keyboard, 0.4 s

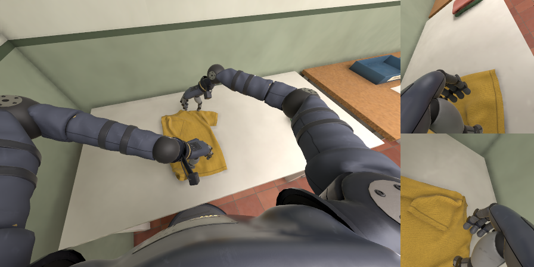R -43 500 504, -1 100 1, -99 -1 17, 49, tips 14 15 124, 21 78 125, 4 79 125, -13 79 121, -28 81 109. L 1 510 215, 0 100 -1, -80 -1 -60, 56, tips 15 -11 124, 21 -82 125, 4 -82 125, -13 -82 122, -28 -84 110. Base. Head -13 55. Camera 597, 0 82 57, 100 0 0

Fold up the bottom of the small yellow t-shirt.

R> d67 f5 w5 e1 z3 thumb 0 -2 0 index 0 1 0 middle 0 1 0 ring 0 1 0 little 0 1 0 L> d38 f3 w9 e2 x4 thumb 0 1 0 index 0 1 0 middle -1 1 0 little 0 1 0
